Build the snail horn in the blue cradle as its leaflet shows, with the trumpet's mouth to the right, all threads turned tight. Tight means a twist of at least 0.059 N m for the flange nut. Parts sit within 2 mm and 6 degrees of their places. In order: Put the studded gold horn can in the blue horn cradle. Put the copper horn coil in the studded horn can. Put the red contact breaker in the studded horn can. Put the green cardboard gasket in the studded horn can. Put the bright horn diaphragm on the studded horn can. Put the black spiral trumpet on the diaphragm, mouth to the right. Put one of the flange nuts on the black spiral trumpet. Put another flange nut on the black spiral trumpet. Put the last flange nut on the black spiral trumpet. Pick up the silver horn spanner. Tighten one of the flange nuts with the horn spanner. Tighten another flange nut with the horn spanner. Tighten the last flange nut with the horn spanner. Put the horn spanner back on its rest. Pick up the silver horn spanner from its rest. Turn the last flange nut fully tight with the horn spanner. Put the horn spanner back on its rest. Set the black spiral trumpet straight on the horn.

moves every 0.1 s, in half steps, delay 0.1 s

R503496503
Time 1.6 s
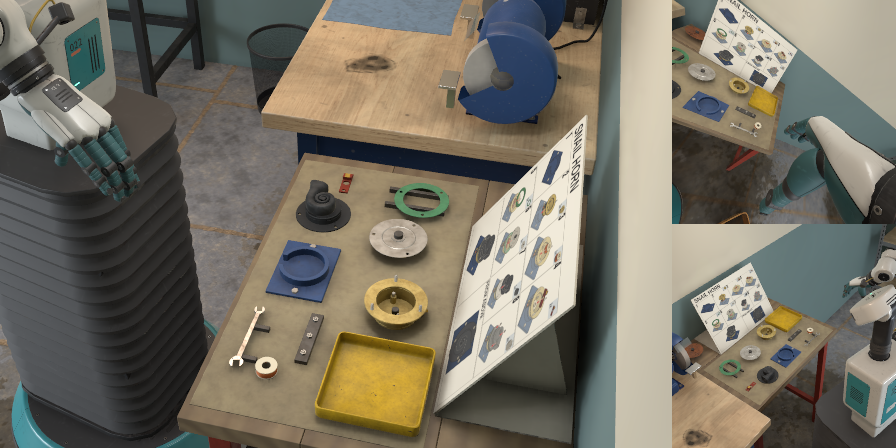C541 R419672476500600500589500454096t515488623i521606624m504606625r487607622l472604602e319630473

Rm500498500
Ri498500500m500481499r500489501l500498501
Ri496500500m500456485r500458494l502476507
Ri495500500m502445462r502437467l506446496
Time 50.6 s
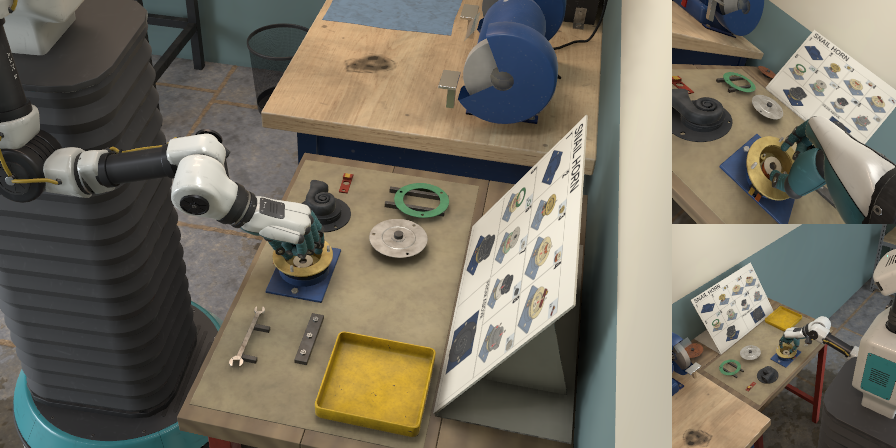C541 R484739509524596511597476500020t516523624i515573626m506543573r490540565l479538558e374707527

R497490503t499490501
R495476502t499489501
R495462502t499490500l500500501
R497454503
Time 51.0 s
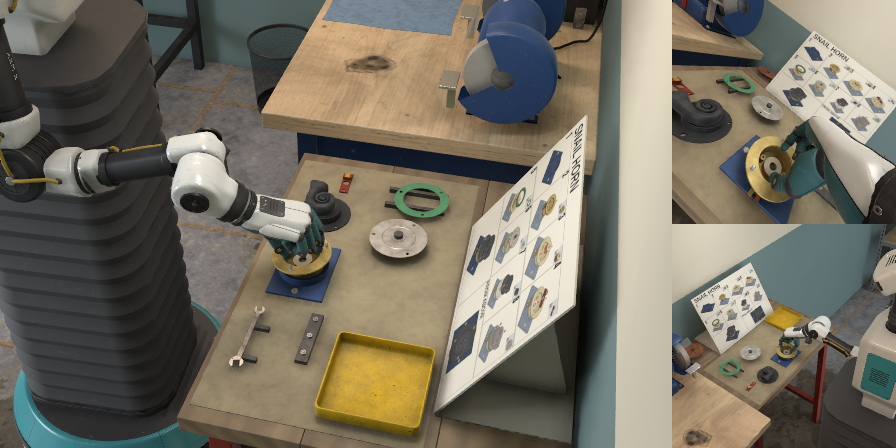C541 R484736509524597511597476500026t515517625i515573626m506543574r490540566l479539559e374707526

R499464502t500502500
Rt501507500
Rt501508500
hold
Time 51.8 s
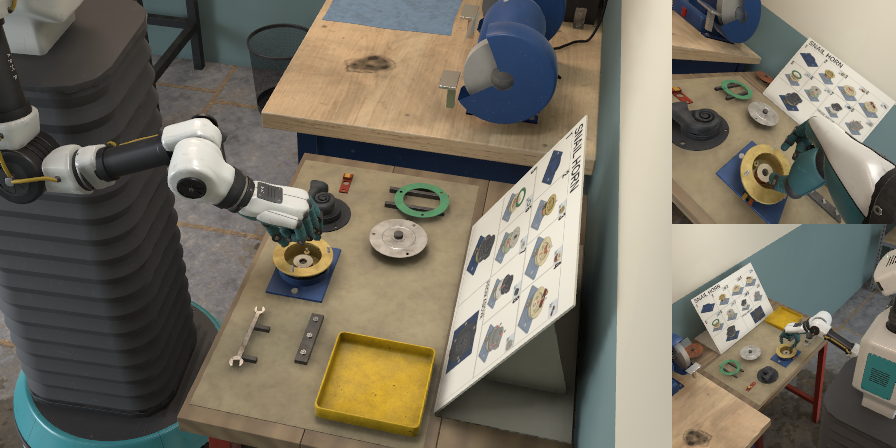C541 R483731509524597511597476500023t515520624i515573626m506543574r490540566l479539560e374707526

R498496495 B500504500
R497498492 B500505500
R497498490 B501506500
R496498488 B501507500
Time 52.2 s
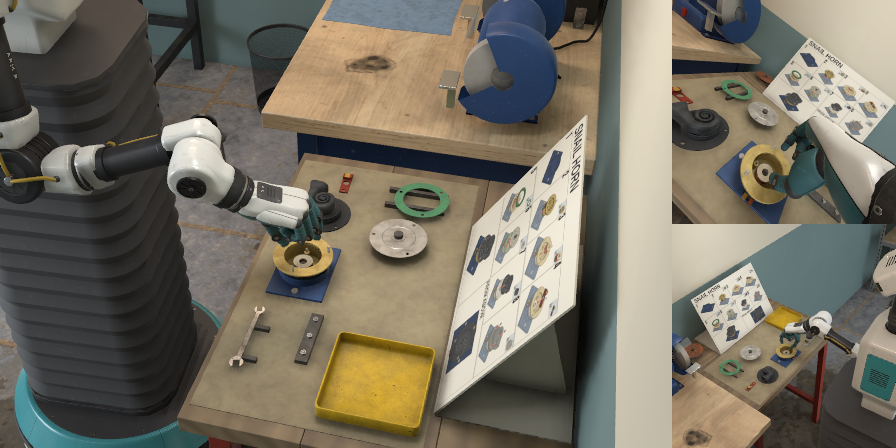C541 R483731509524597511597476500023t515520624i515573626m506543574r490540566l479539560e374707525

R498498484 B500509500
R496498483 B500510500
R495496481 B501511500
R493496480 B501511500
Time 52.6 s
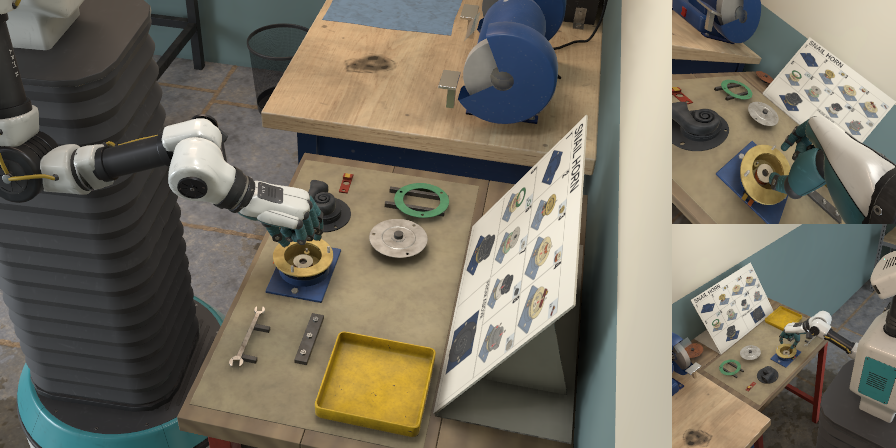C541 R483731509524597511597476500023t515520624i515573626m506543574r490540566l479539560e374705525

R493498475 B501512500
R493498474 B500513500
R494498472 B501514500
R492496471 B501515500
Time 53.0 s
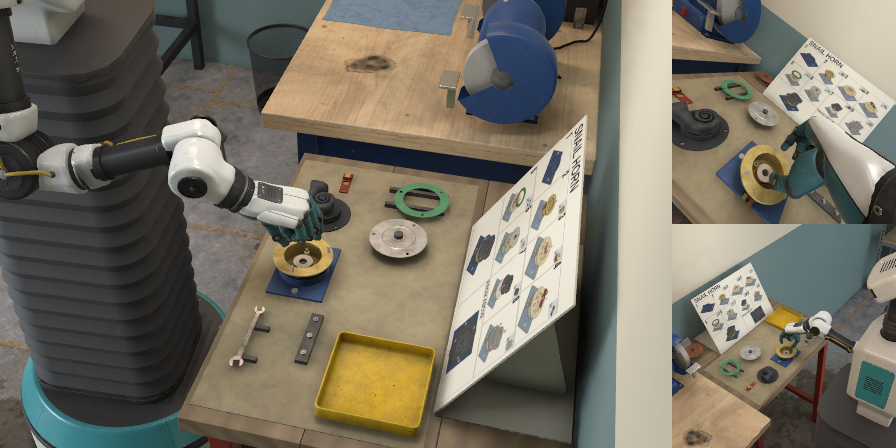C541 R484731509524597511597476500023t515520624i515573626m506543574r490540566l479539560e373704524

R490496470 B501516499
R491498468 B500517499
R491498468 B501517500
R491498468 B501517500
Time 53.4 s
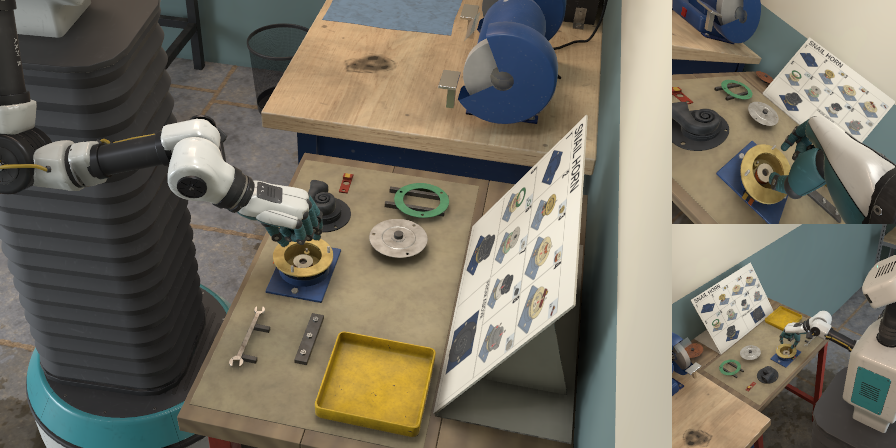C541 R483731509524597511597476499023t515520624i515573626m506543574r490540566l479539560e372701523

R493496465 B501517500
R492498462 B501518500
R491496464 B501518500
R490498466 B501518500
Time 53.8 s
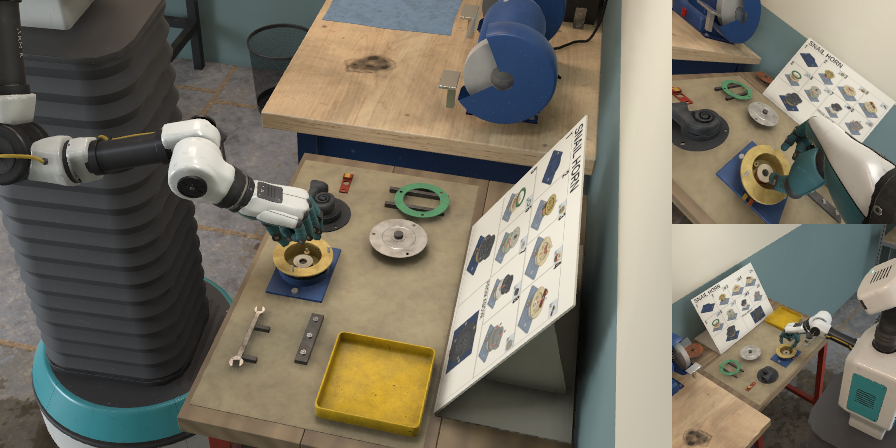C541 R483731509524597511597476500023t515520624i515573626m506543574r490540566l479539560e372698523

R492496467 B501518500
R490496466 B501518500
R491498464 B501518500
R491498464 B501518500
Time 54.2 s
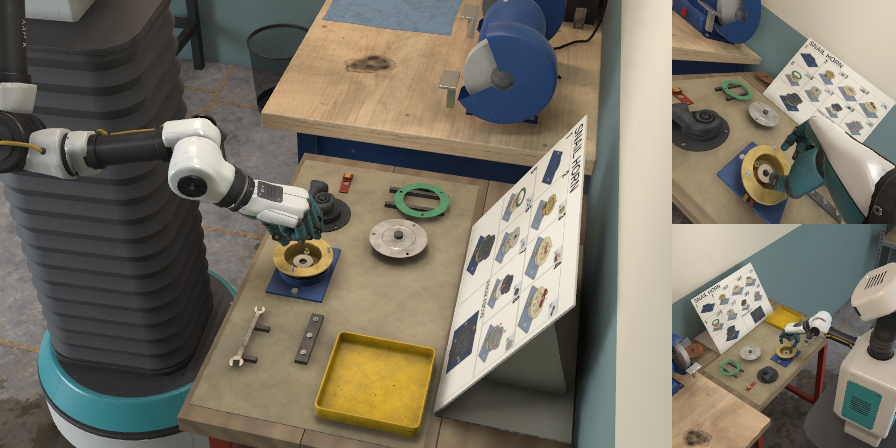C541 R483731509524597511597476500023t515520624i515573626m506543574r490540566l479539560e372694524

R492498467 B501517500
R491498468 B501517499
R493496469 B501516499
R493496469 B501516500
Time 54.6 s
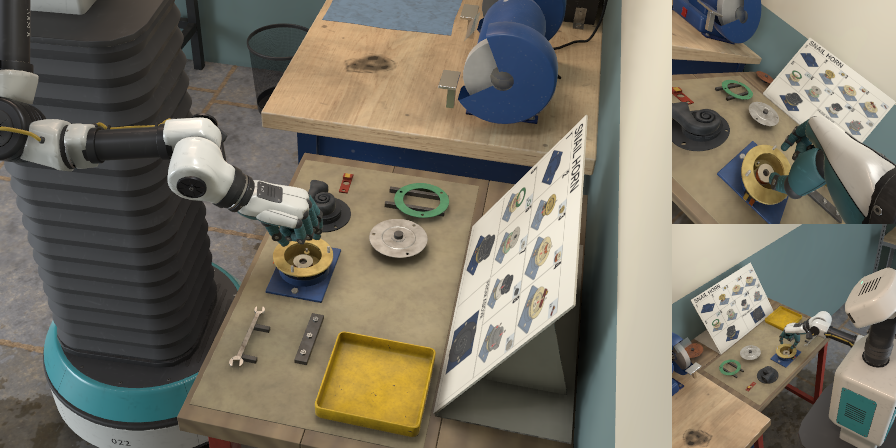C541 R483731509524597511597476499023t515520624i515573626m506543574r490540566l479539560e372689526

R492496471 B501515500
R492498473 B500514500
R493498474 B500514500
R495496476 B501513500
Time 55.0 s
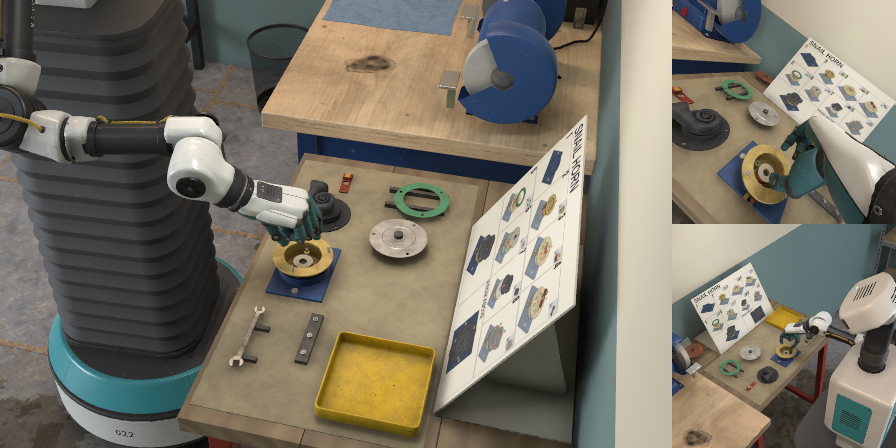C541 R483731509524597511597476499023t515520624i515573626m506543574r490540566l479539560e372686528

R494496478 B501512500
R495496481 B501510500
R495498481 B500510500
R496496483 B500509500
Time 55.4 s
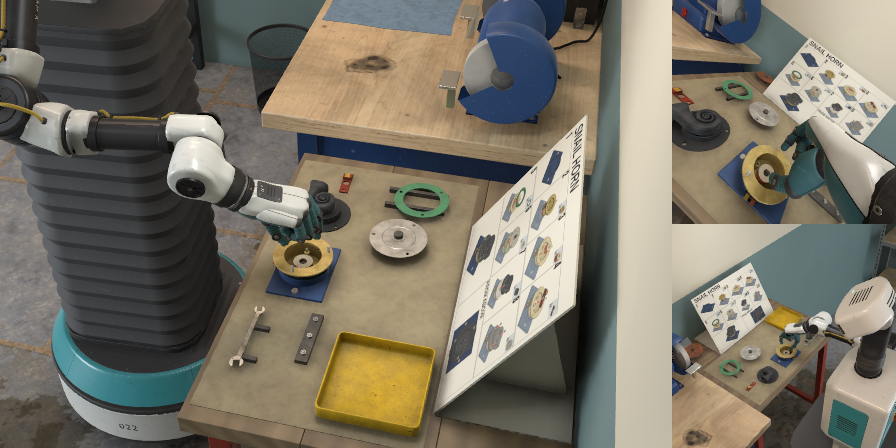C541 R483731509524597510597476499023t515520624i515573626m506543574r490540566l479539560e373683530

R496496488 B500508500
R497496492 B501506500
R497498492 B501505500
R499498493 B500503500
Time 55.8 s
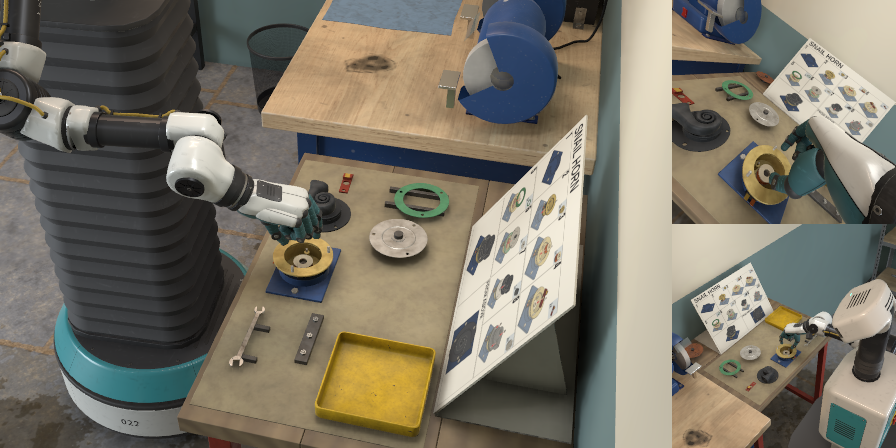C541 R483731510524597511597476499023t515520624i515573626m506543574r490540566l479539560e374681532

B500502500
R498496499
hold
hold
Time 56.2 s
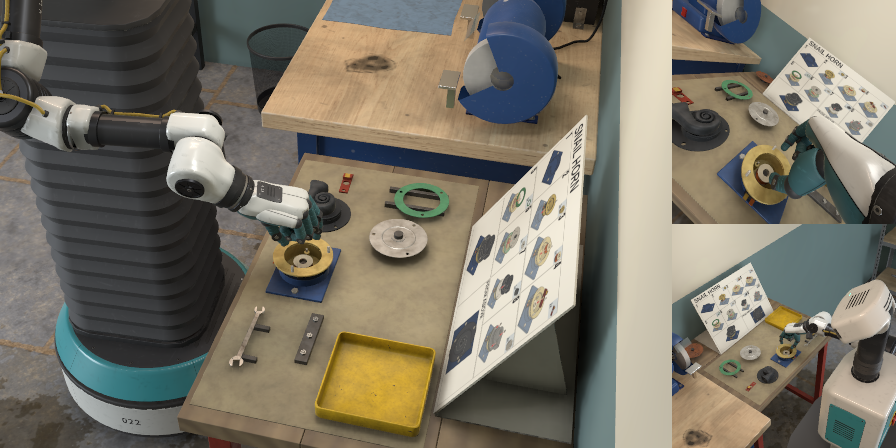C541 R483731509524597510597476499023t515520624i515573626m506543574r490540566l479539560e374681532

R514498545505504504500t500502500i500497500
R528500585509506510500t500504500i500495500
R540502615513508512500t500504500
R540504615513510512500t500509498i500490498l500501499
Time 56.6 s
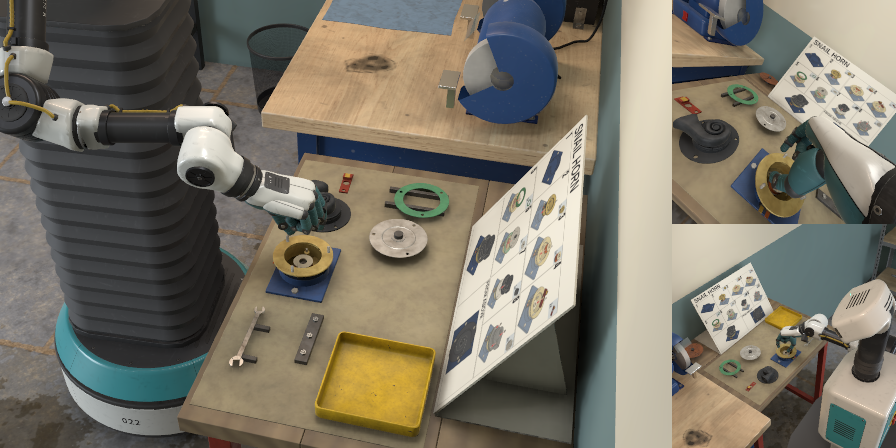C541 R487732521520597514598481495018t515523625i516569626m506543574r490540566l479539560e378689540

R538508615513510512500t500501500i500498500l500501500
R538508615513510512500t499500500i500501500
R538508615513508512500
R537508612513508512500t500499500i499502500
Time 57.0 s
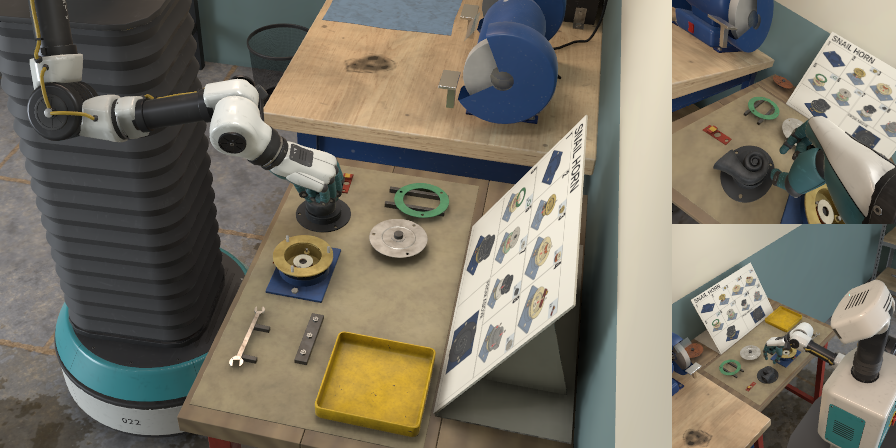C541 R493733540515597521599488488014t515526624i516567625m506543574r490540566l479540560e385698553

R537514612514508512500
R536522609515508510500
R536534609513508510500
R531538599511508509500l500499500
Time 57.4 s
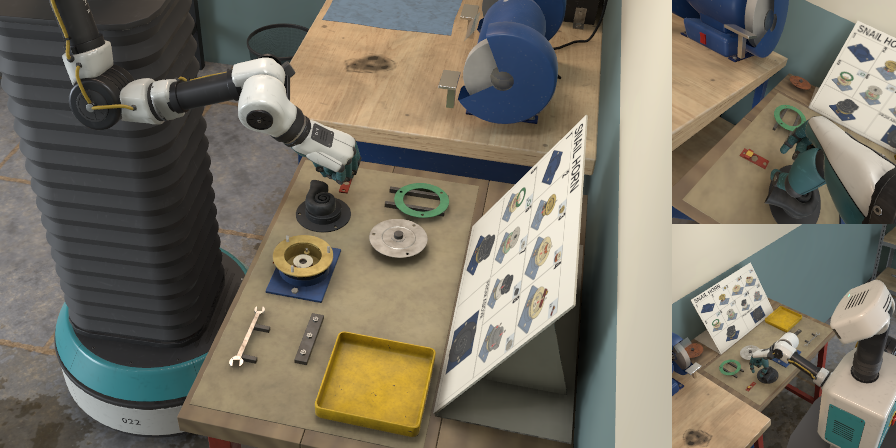C541 R500737561509595529598496482015t515525624i515568625m506543574r490540566l479540560e396705574

R520528568509506506500
R510512530
R500500504
hold
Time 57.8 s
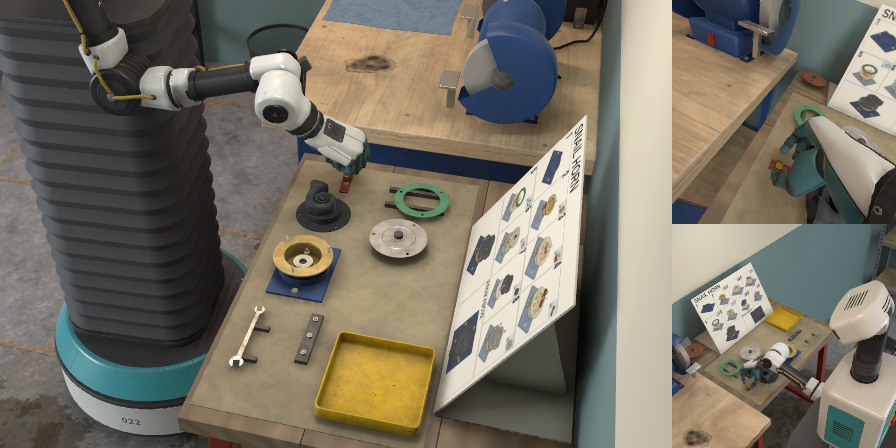C541 R503742572507594533598500479015t515525624i515568625m506543574r490540566l478539560e402706587

hold
hold
R501510503
R502522501
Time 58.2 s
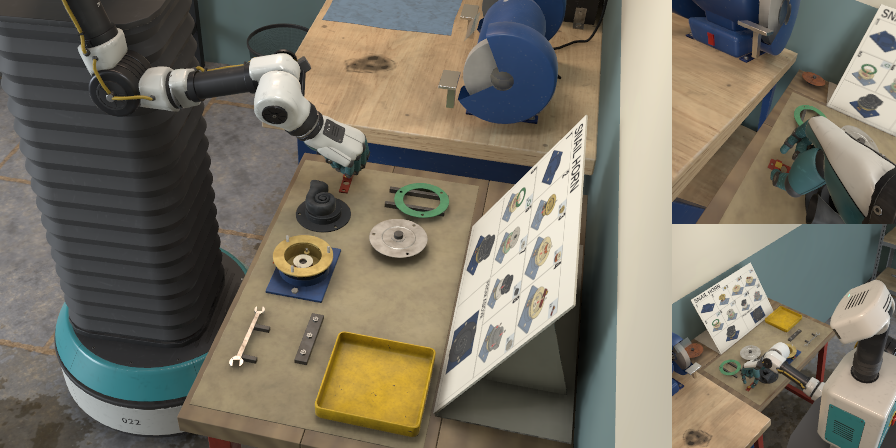C541 R503742572507594533598500479015t515525624i515568625m506543574r490540566l478539560e401706587

R502528501
R500520500
R499510502
hold
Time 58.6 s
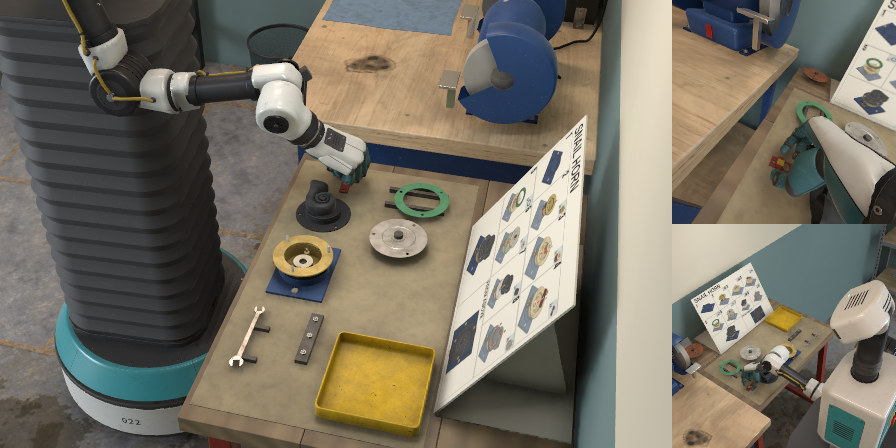C541 R504747572507594533598500479015t515525624i515568625m506543574r490540566l478539560e401706587

hold
hold
Rt500504500i500495500
hold
Rt500504500i500495500
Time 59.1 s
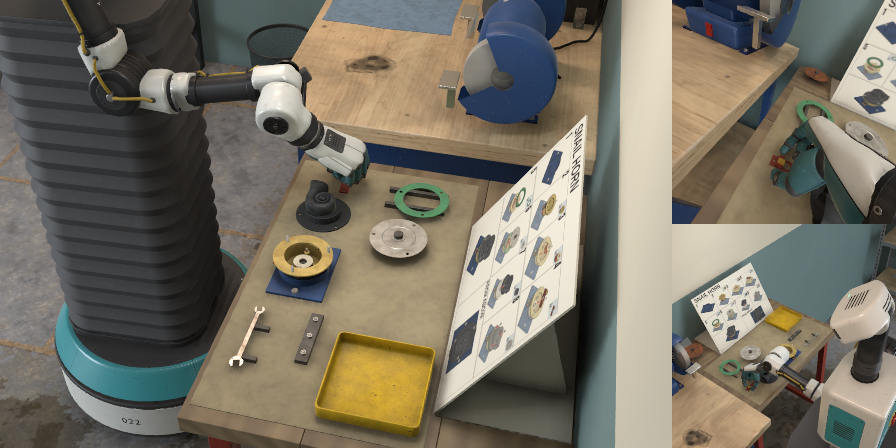C541 R503747572507594533598500479012t515527624i515566626m506543574r490540566l478539560e401706587

Rt500504500i500495500
Ri501495500
Rt500503500i501494500
Rt499500500i500498499
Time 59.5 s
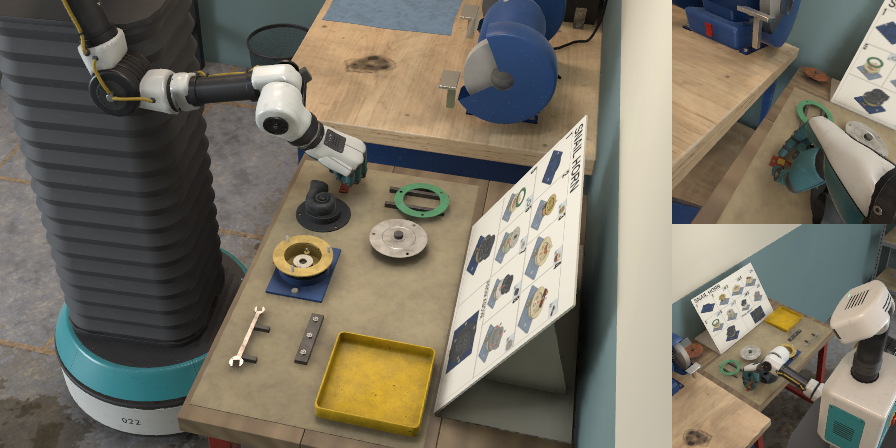C541 R503747572507594533598500479006t515531624i516561626m506543574r490540566l478539560e401706587

Rt500505499i500495498m500500499r500500499l501501499
Rt501507498i501493497m501500497r500500497l501500497
Rt501508498l501500497
Rm500500497r500500497
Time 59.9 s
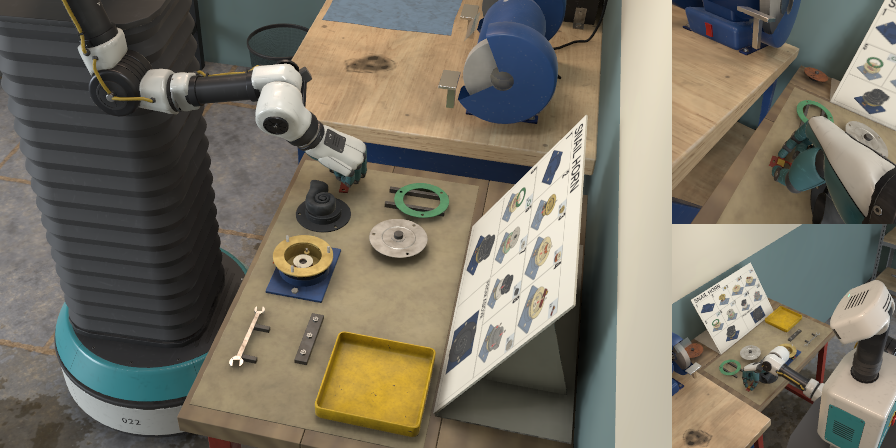C541 R503747572507594533598500479005t515531624i516559625m507543572r490540563l479539557e401706587

Ri501494499m500500497r500500497l500500497
R499490502m500500497
R499480502m500500497r500500497l500501498
R499466502
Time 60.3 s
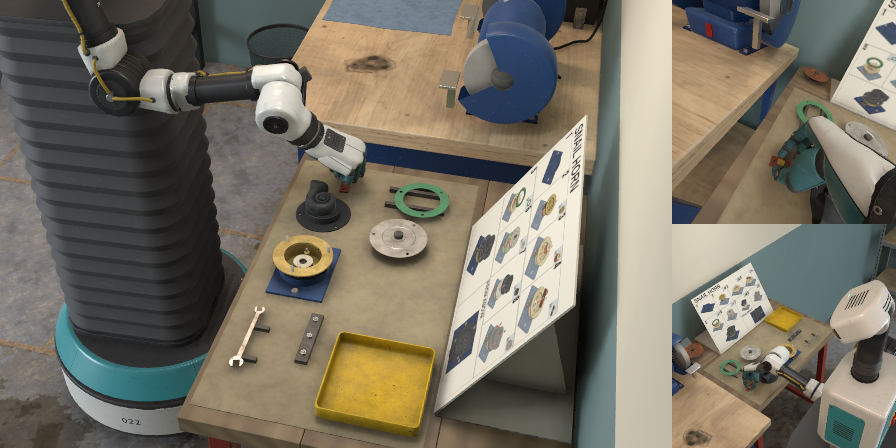C541 R503746572507594533598500479005t515531624i516559626m507544568r490540560l479539554e401706587

R499456502m500500497r500501498l500501498
R499460502
R499476502
Rt501507498m500501499r499501499l500501499
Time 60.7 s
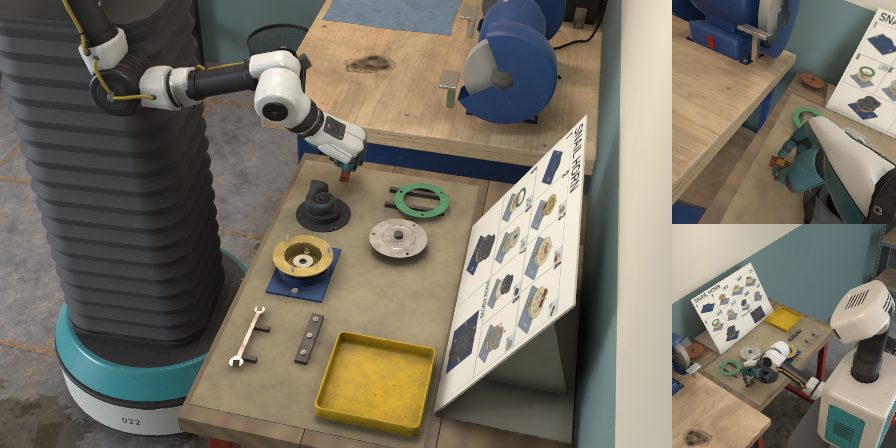C541 R503740572507594533598500479005t515531624i516559626m507544565r491541558l479540553e402705587

hold
hold
R490486470
R480474438499502502500
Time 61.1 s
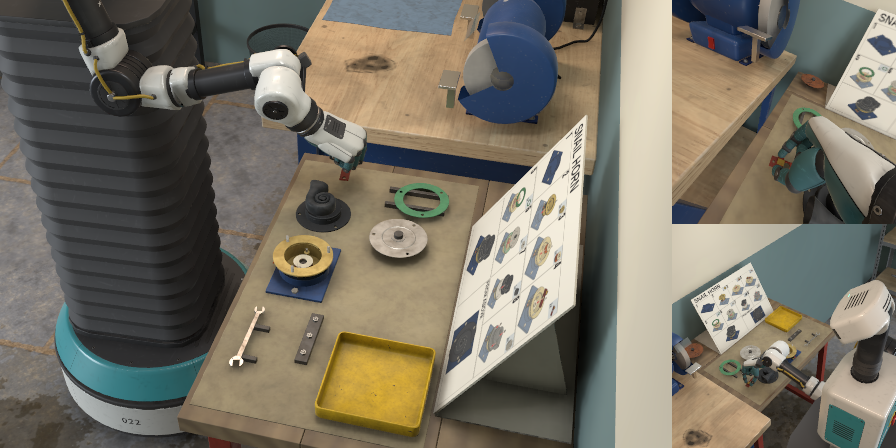C541 R503740572507594533598500479005t515531624i516559626m507545565r490542557l478541552e402705586

R472470413
R471476413499504502500
R472484413
R472490413
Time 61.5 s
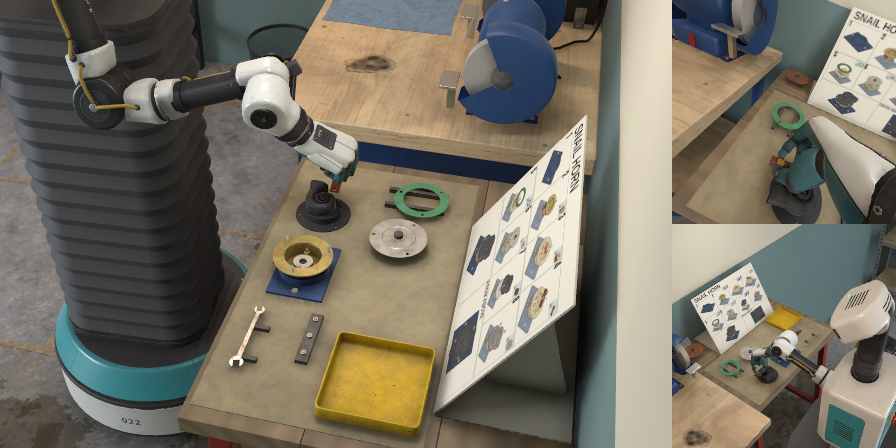C541 R499735556507594533597501477005t515531624i516559626m507545565r490542557l478541552e398704573

R473494412500502500500
R471496411499504502500
R471498411499504502500
R471498411499504502500
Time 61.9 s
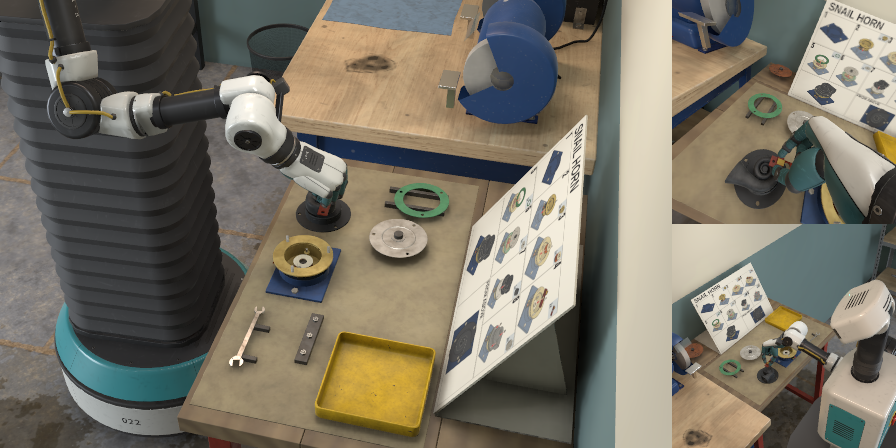C541 R494735539507594533597502476005t515532624i516559626m507545565r490542557l478541552e392699557

R472498409500504500500
R473498412500504500500
R473502412
R474506416497504501500
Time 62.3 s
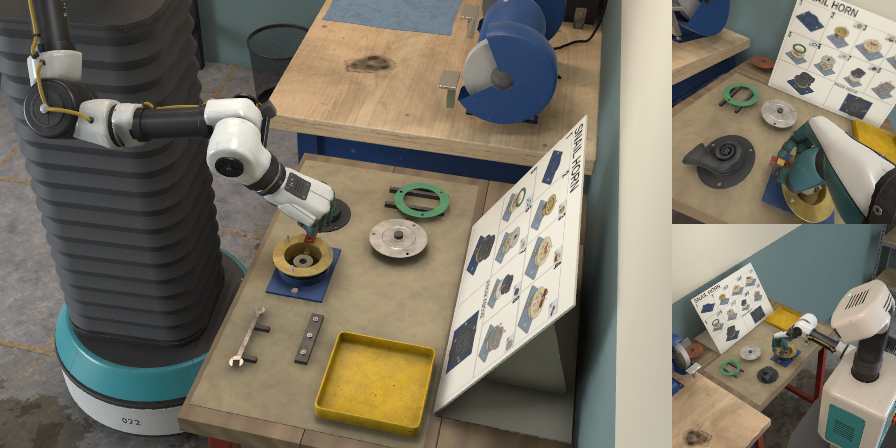C541 R489735522507594533596502473005t515532624i516559626m507545565r490542557l478541552e388692544

R481504445
R492500477
R498496499500500500500
Rt502507499r500501500
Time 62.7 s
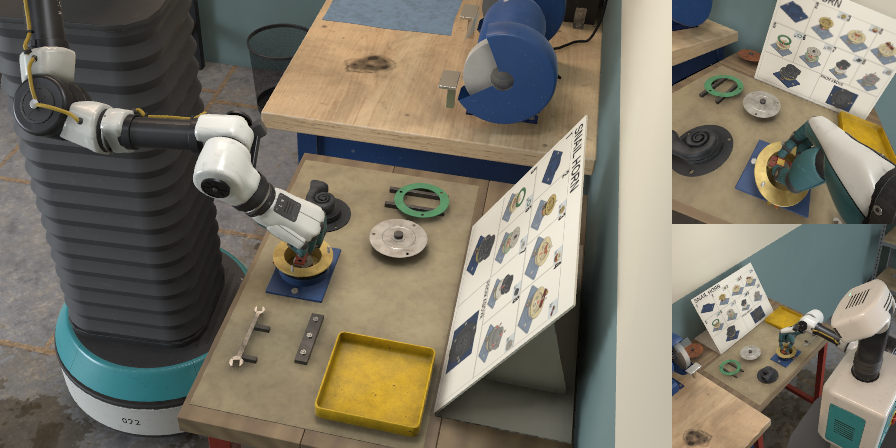C541 R486736512507595532596503472005t515532624i516559626m507545565r490542557l478541552e387687538

hold
hold
R499502504
R499508504499498502500
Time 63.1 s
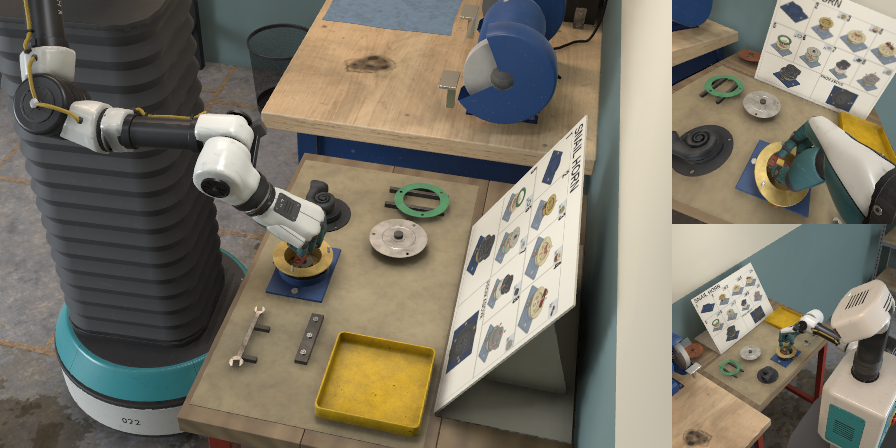C541 R486736512507595532596503472005t516532625i516559626m507545565r490542557l478541552e387687538

R498514506
R500512504
R500514504
R499512502
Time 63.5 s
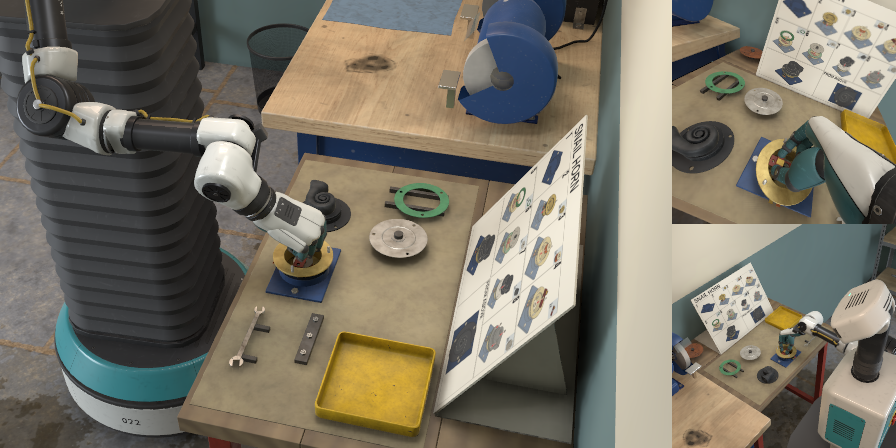C541 R485739512506595532596503473005t516532625i516559626m507545565r490542557l478541552e387688539

R499508502
hold
hold
hold
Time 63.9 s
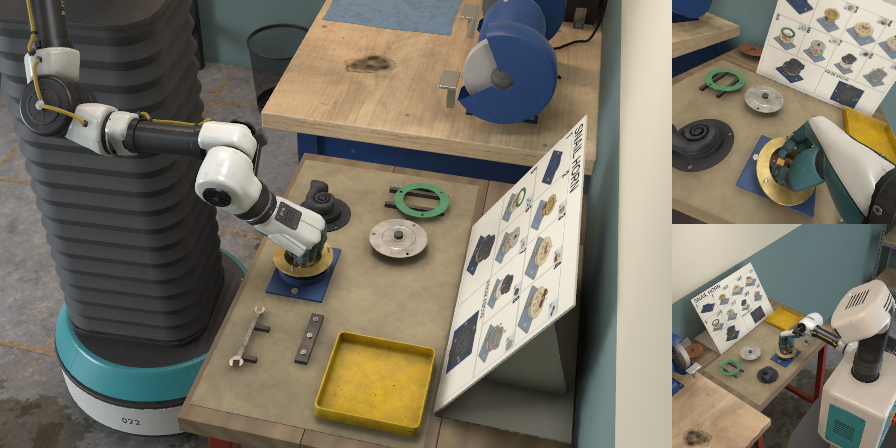C541 R485741512506595532596503473005t516531625i516559626m507545565r490542557l478541552e388688540

Rt500505498i500495498
Rt500502499i500498499
Rt500499500i500501500
Rt500497500i500503500
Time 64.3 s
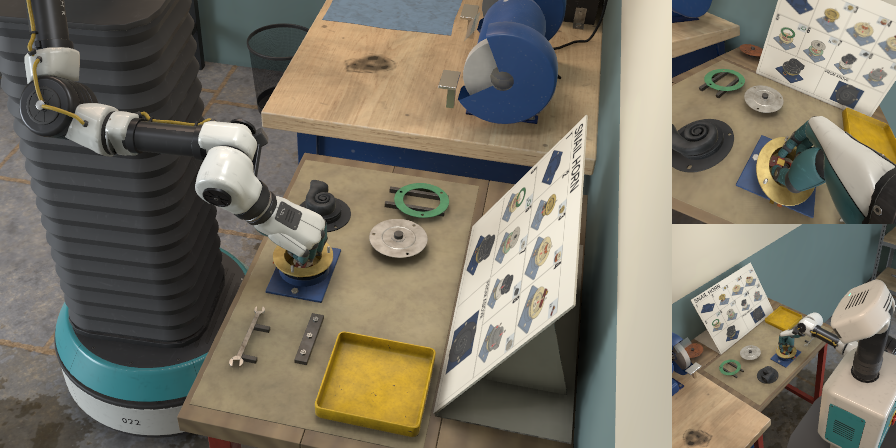C541 R486741512506595532596503473006t516531624i516560626m507545565r490542557l478541552e388688540

Rt501495500i500505500
hold
hold
Rt500496501
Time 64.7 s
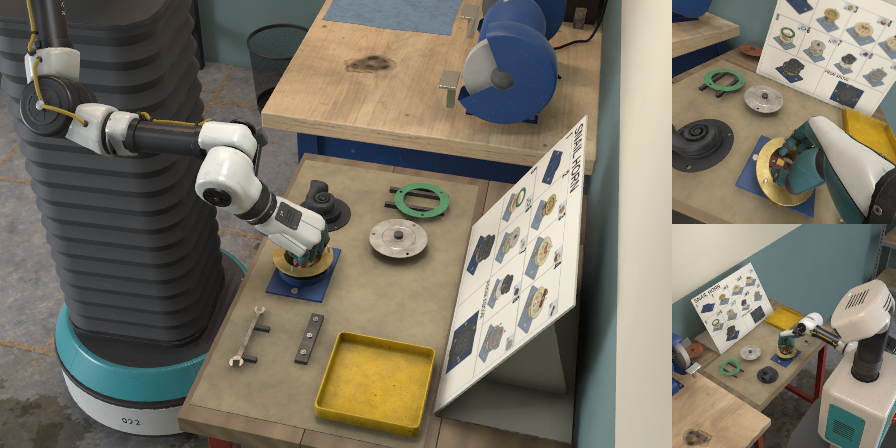C541 R486741512506595532596503473010t516529624i516563625m507545565r490542557l478541552e388688540

R499494504t500495501i499502501
R499484504i499503501
R499472504t501494501
R499458504i500502500
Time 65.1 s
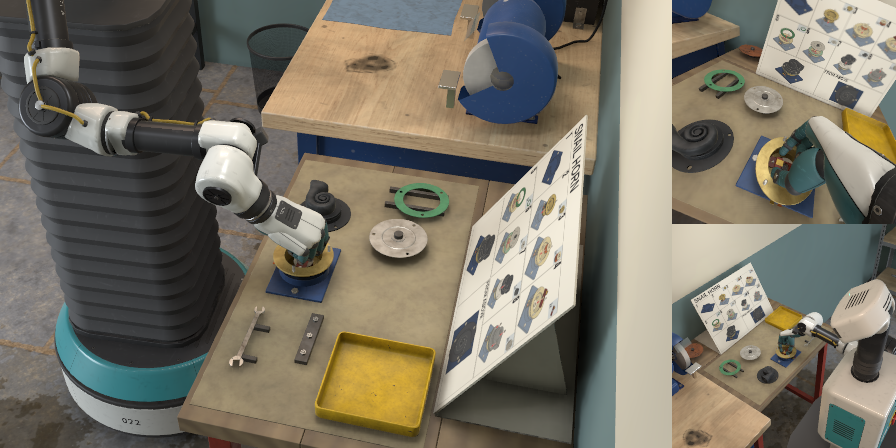C541 R486740512506595532596503473013t516527624i515565626m507545565r490542557l478541552e388688540

R497454501
R499464502t499503500m500501503r500500503l501498502
Rt499505499i500500499m500501504r500500504l501497503
Ri500499499m500499506r500499504l500499505
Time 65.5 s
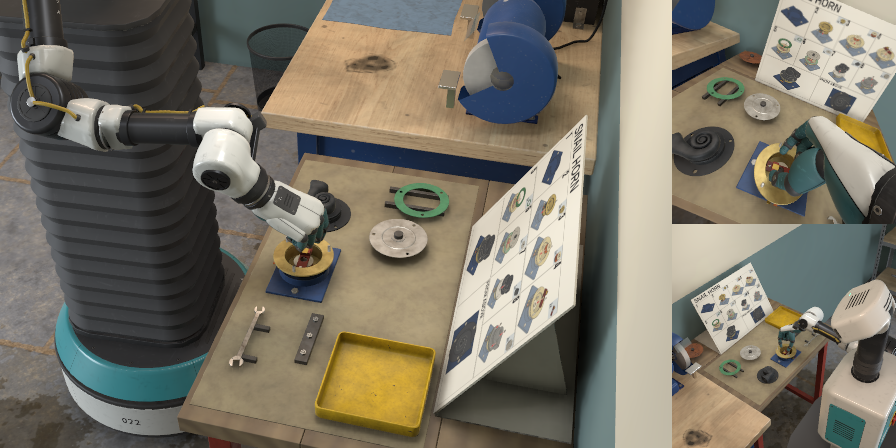C541 R485733512506595532596503473016t516524625i515566626m507545566r490542559l479540553e386686537

Rm500500504r500500503l500500504
Rt499501500r500500502
R517496518496500500500t499487500i499513500m499500502r500500502l500500502
R549496544491500501500t500475500i500525500
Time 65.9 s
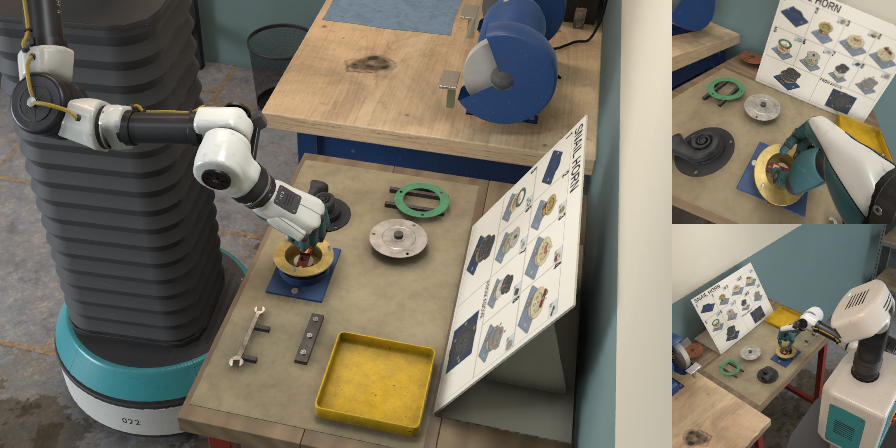C541 R486733513506595531596503473016t515525624i515568625m506545571r490542563l478539558e387686537

R580498569487498501500t500466500i500534500r500500501l501500502
R595500579484498502500t500472498i500527498m500499502r500499501l501500501
R594504581481498503500
R591506578481498503500r500499501
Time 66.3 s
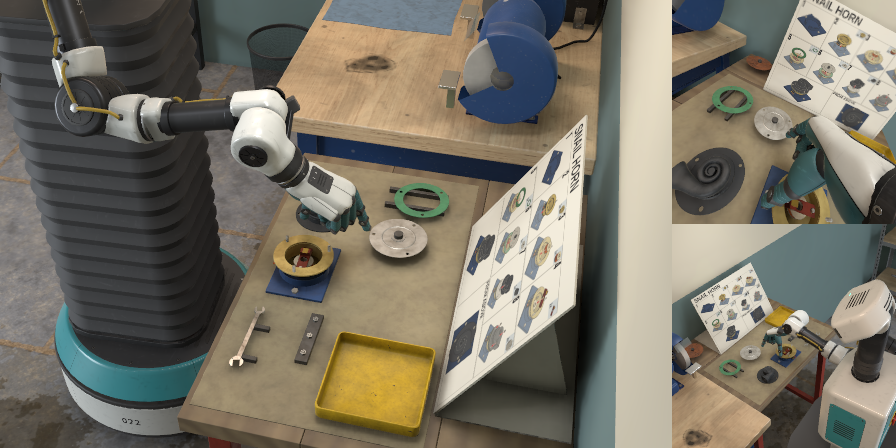C541 R502734526504597522596502474068t515490624i515602625m506543574r490541565l479539559e404694554

R590508577481498503500r500499501
R590510577481498503500
R589514579482498501500
R590518577482500501500
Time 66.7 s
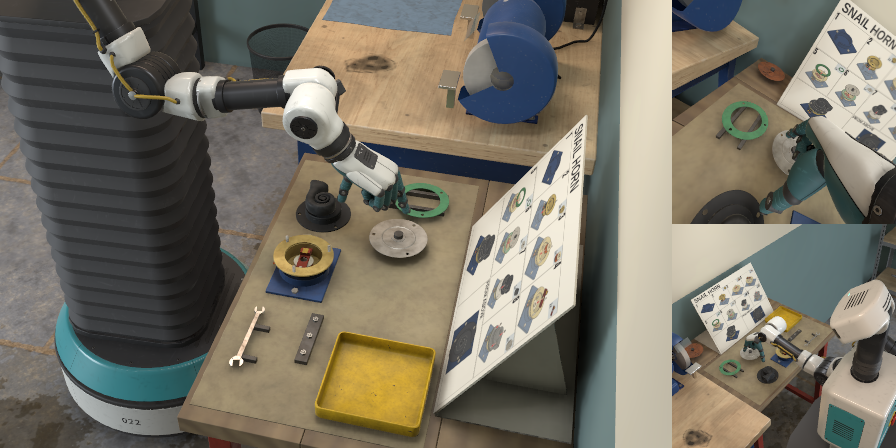C541 R517736538502599513597502475069t515488623i515602625m506543574r490540566l479539559e418694567

R589520575482500501500
R589522575484500502500
R570518563487498501500
R539510537
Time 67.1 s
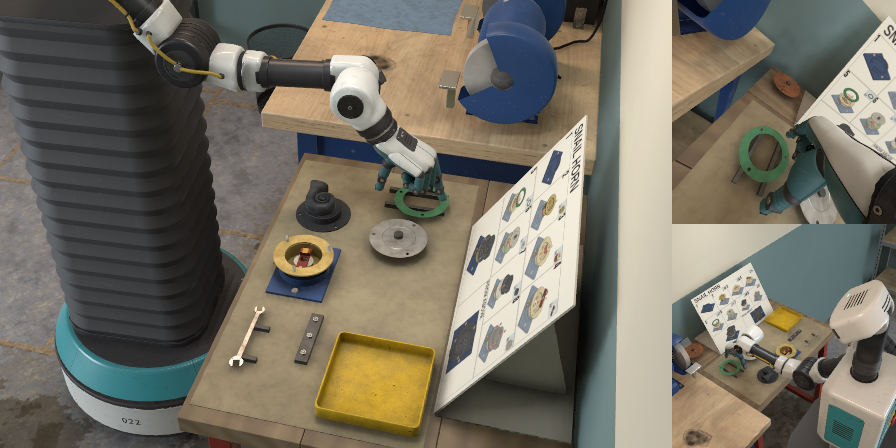C541 R534740551500600503597501475069t515488623i515602625m506543574r490540566l479539559e434687581

hold
hold
hold
hold
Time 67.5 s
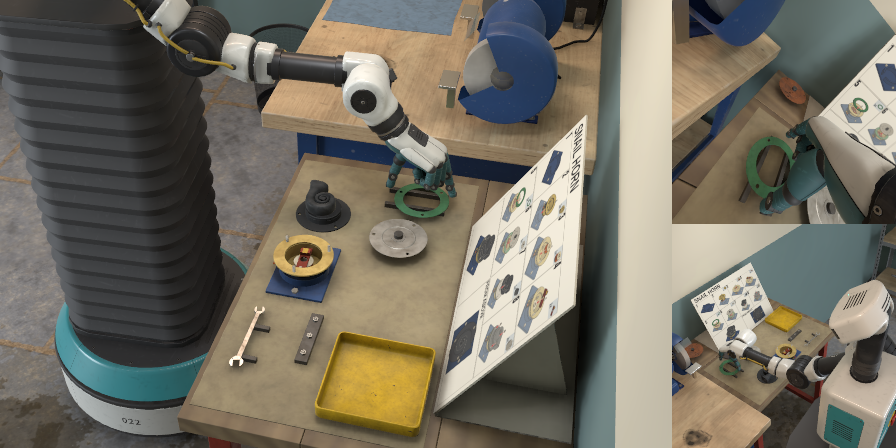C541 R537742554500600500597500476069t515488623i515602625m506543574r490540566l479539559e439684585

hold
hold
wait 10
R496494500
hold
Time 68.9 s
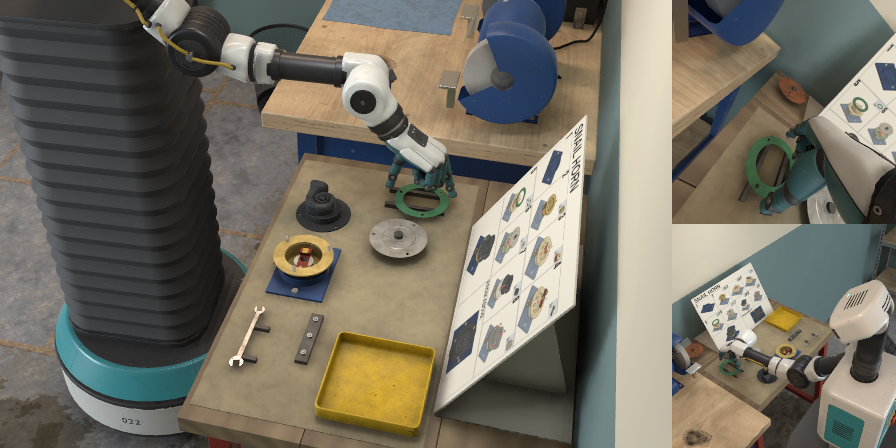C541 R537742554500600500597500476070t515488623i515602625m506543574r490540566l479539559e439684585

hold
hold
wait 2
R501512503
R501526503
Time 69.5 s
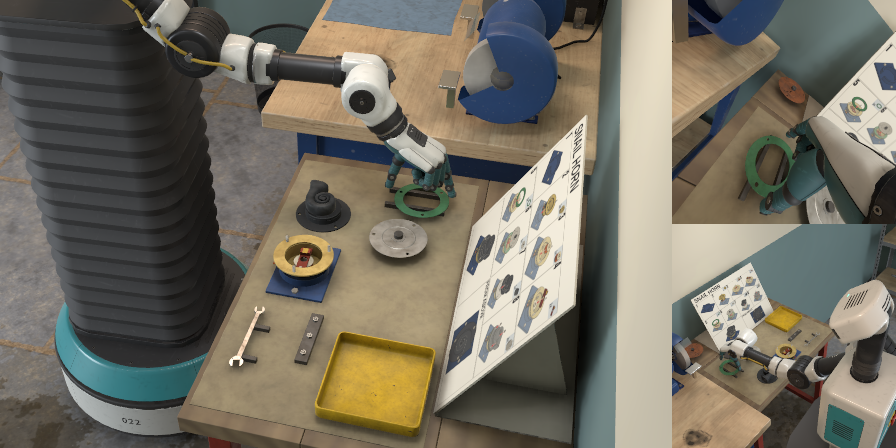C541 R537742554500600500597500476070t515488623i515603625m506543574r490540566l479539559e438684585

R501532503
R501522503
R499512502
hold
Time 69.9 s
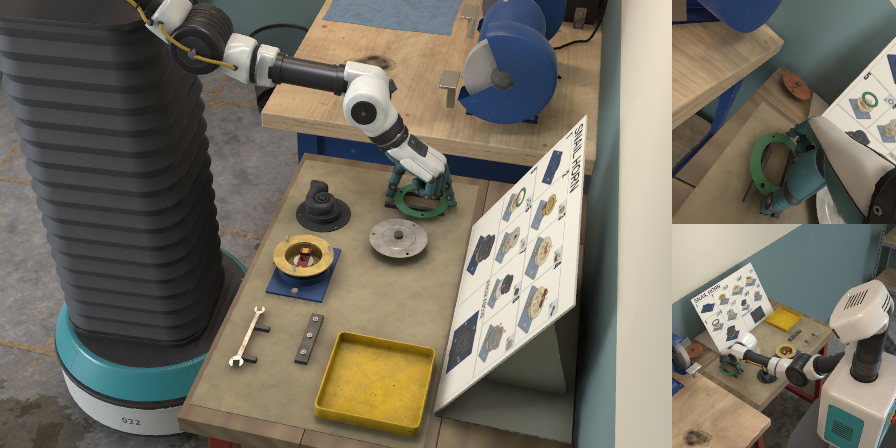C541 R537748554500600500597500476070t515488623i515603625m506543574r490540566l479539559e440682584

hold
hold
Rt500511502i500495501
Ri500495501
Rt500505501i500499500
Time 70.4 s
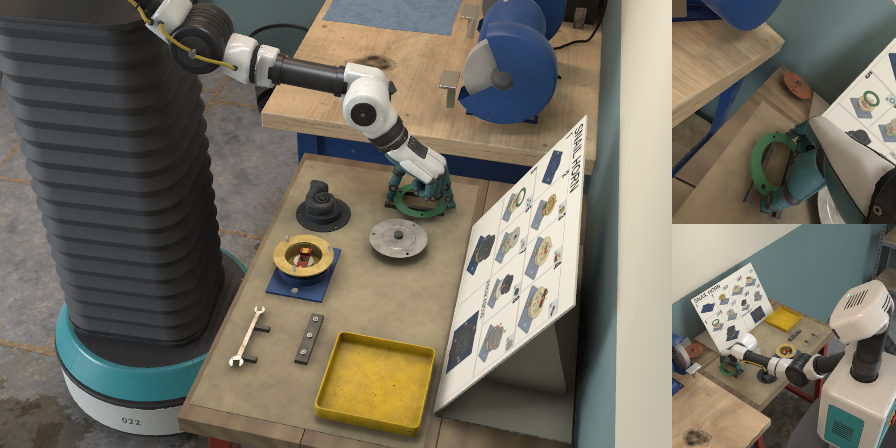C541 R537748554500600500597500476066t515491623i515601625m506543574r490540566l479539559e440682584

R497498501499502502500t500509502i500496501m500500499r500500499l500500499
Rt500510502i500495501m500500497r500500497l500500497
hold
R497496503m500500497r500500497l501500497
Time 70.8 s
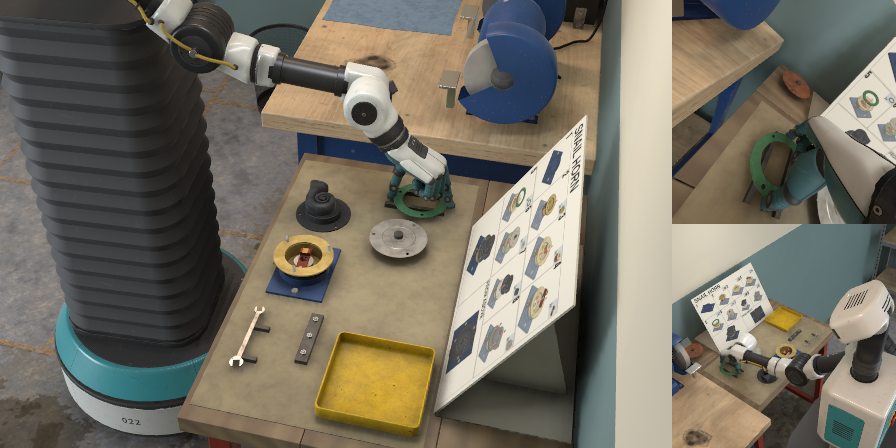C541 R537747553500600500597500475066t515491623i515600625m506543572r490540564l479539557e440682584

R497486503m500500497r500500497l501501498
R499472504
R499458502m500500497r500501498l500501498
R499456504
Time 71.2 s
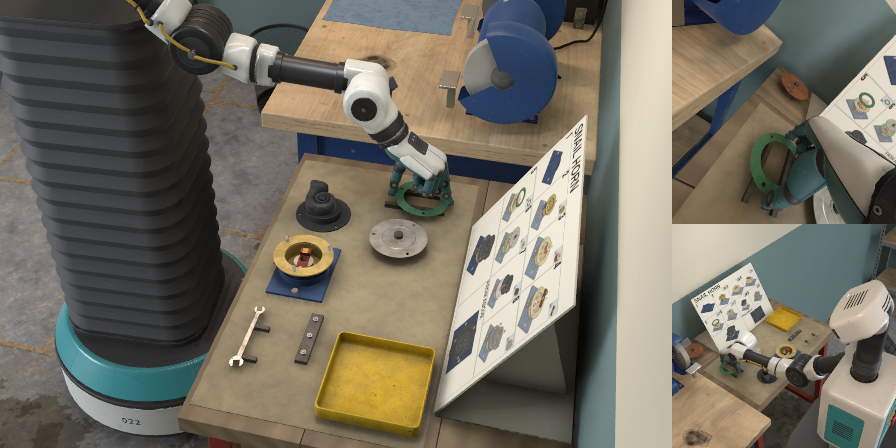C541 R537744554500600500597500475054t515499625i515593627m506543568r490540560l479540555e439683585

R499468502t500504501i500502500m500501498r500501498
Rr500501499
Rt500500499i500505498m500500508r500499507l500499506
R497496501m500499508
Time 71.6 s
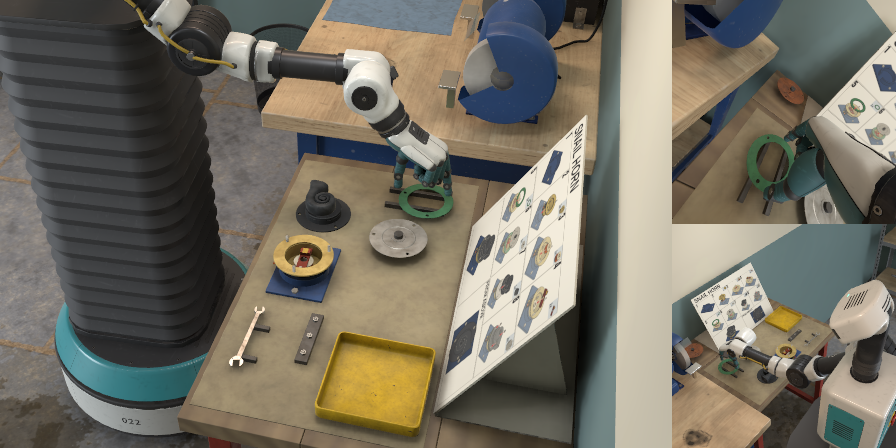C541 R537740554499600500597501475052t515502626i515594627m506544567r490541559l479540554e439683585

Ri500501499
Rt500503499i500498499
Rt500504500i500496500
Rt500505500i500496500
Rt500506500i500495500
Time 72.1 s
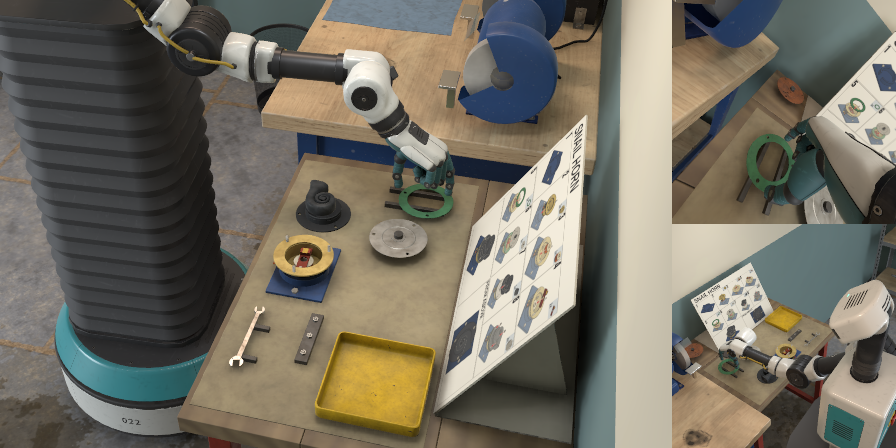C541 R537740554499600500597501475049t515504624i515593625m506543574r490540566l479539560e439683585

hold
Rt500504500i500496500
Rt500504500i500495500
Rt500504500
